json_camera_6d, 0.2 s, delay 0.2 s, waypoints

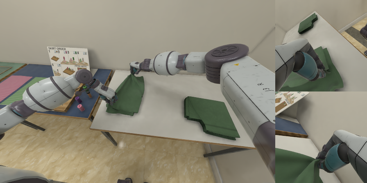R -49 -192 918, -21 41 89, -57 -79 22, 0, tips 18 46 154, 31 61 154, 5 62 153. L -192 82 666, 0 65 76, -99 -8 7, 0, tips 19 -44 154, 26 -62 154, 6 -62 154. Base. Camera 662, 0 -65 -76
{"right": {"position": [-0.049, -0.192, 0.918], "rotation": [-0.793, 0.460, -0.400, -0.572, -0.789, 0.224], "gripper": 0.000, "thumb": [0.018, 0.046, 0.154], "index": [0.031, 0.061, 0.154], "middle": [0.005, 0.062, 0.153]}, "left": {"position": [-0.192, 0.082, 0.666], "rotation": [-0.109, 0.754, -0.648, -0.994, -0.083, 0.071], "gripper": 0.000, "thumb": [0.019, -0.044, 0.154], "index": [0.026, -0.062, 0.154], "middle": [0.006, -0.062, 0.154]}, "base": [0.000, 0.000, 0.000]}

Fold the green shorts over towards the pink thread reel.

{"right": {"position": [-0.049, -0.192, 0.920], "rotation": [-0.794, 0.462, -0.395, -0.571, -0.790, 0.224], "gripper": 0.001, "thumb": [0.025, 0.075, 0.142], "index": [0.028, 0.043, 0.146], "middle": [0.006, 0.055, 0.150]}, "left": {"position": [-0.193, 0.085, 0.668], "rotation": [-0.107, 0.754, -0.648, -0.994, -0.084, 0.067], "gripper": 0.000, "thumb": [0.024, -0.076, 0.142], "index": [0.029, -0.043, 0.146], "middle": [0.007, -0.055, 0.150]}, "base": [0.000, 0.000, 0.000]}
